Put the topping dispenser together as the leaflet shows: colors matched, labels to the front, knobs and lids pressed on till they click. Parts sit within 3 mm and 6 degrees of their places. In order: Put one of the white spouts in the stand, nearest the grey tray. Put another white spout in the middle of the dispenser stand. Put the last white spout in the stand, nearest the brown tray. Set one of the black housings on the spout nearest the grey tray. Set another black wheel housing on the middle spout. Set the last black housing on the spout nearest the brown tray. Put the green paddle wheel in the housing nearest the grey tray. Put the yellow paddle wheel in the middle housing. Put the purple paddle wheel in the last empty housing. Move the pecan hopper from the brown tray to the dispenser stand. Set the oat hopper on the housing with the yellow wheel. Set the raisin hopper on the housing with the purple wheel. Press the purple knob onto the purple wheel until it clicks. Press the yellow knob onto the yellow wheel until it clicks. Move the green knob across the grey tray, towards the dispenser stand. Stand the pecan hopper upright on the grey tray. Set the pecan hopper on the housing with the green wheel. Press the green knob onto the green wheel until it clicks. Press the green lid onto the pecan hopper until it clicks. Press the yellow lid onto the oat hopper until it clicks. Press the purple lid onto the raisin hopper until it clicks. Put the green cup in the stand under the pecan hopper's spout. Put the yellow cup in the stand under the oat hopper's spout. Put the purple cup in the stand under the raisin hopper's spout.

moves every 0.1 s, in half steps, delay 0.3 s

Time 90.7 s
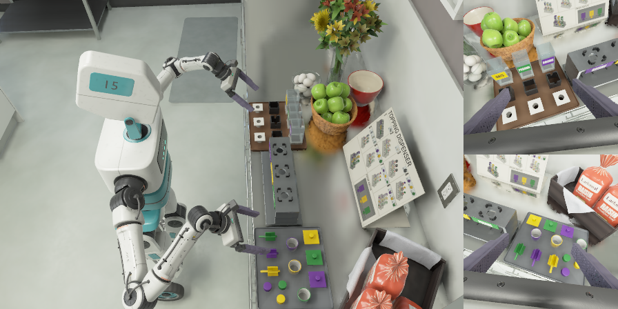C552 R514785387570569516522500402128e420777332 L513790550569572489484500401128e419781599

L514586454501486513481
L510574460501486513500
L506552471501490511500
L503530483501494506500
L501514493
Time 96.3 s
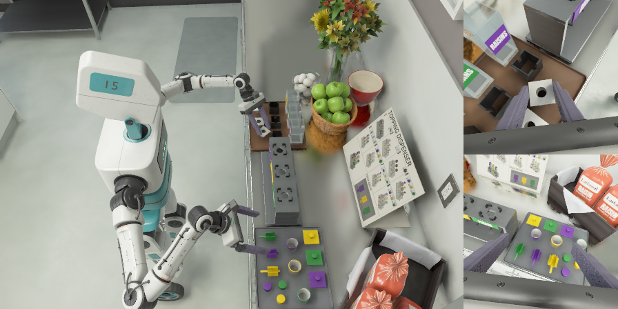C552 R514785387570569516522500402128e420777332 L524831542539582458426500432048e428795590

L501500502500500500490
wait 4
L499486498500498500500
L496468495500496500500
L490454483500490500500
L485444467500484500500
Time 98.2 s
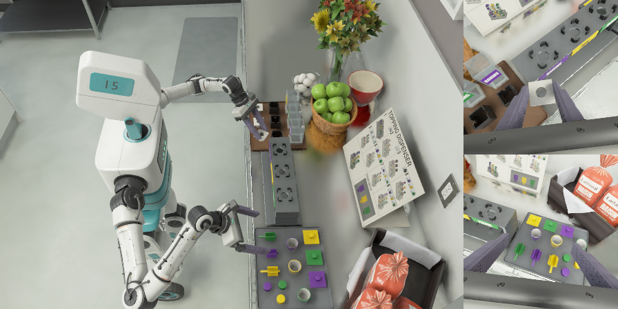C552 R514785387570569516522500402128e420777332 L520802508550582471450500413048e452789574

L527480397499480498500e556466403
L529484396500480500500
L532486397500482500500
L532490397499482498500
L531494400499482498500
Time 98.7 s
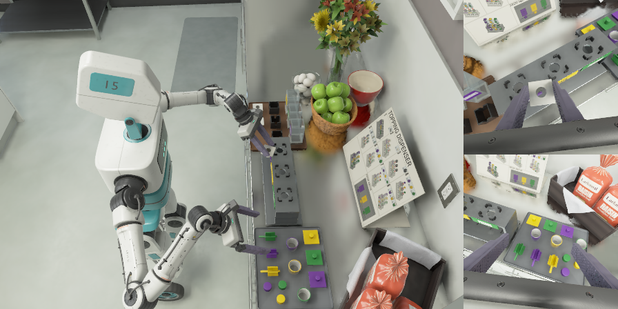C552 R514785387570569516522500402128e420777332 L527796480554582481467500406048e469781547

L531498402497482499500
L530504409497482499500
L529512420499482498500
L523524441499482498500
L519534460499484498500
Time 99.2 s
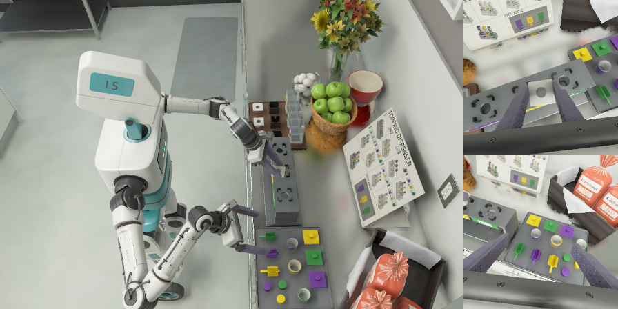C552 R514785387570569516522500402128e420777332 L536794452556582491485500401048e473772517

L511536482497488499500
L505530496498492501500
L501518502500496500500
L501506502500498500500
hold
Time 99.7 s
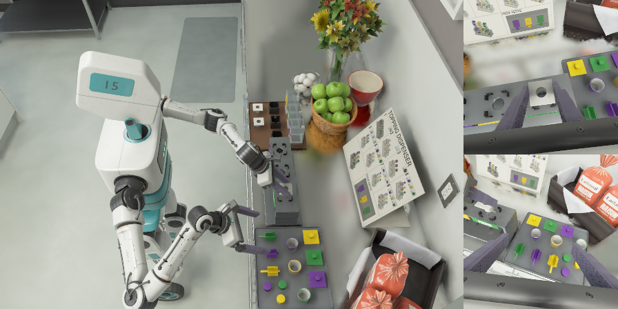C552 R514785387570569516522500402128e420777332 L540801440557582500500500400048e470772503

L500500500
hold
L497502499
L496502500
L497506499
L500510500
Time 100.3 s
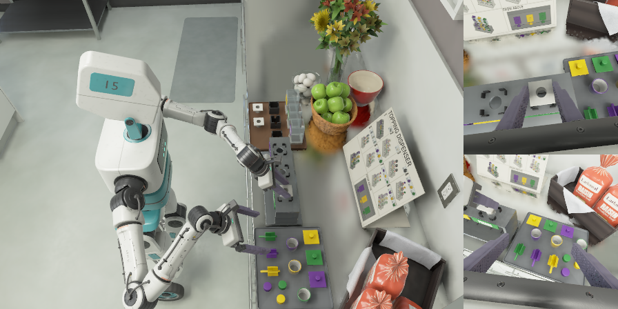C552 R514785387570569516522500402128e420777332 L541803440557582500501500400048e470772503

L500512500
L500512500
L500512500
L500510500
L500510500
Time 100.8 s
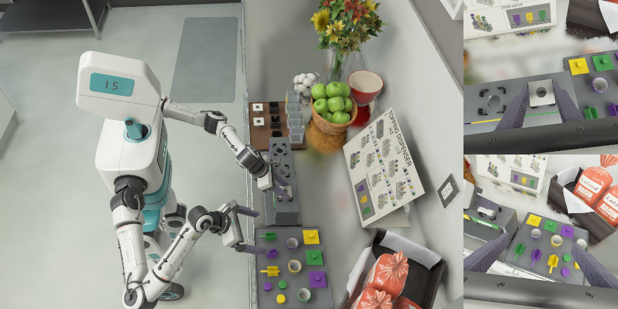C552 R514785387570569516522500402128e420777332 L540805440557582500501500400048e470774504

L500512500
L500512500
L500512500
L500512500
L500510500
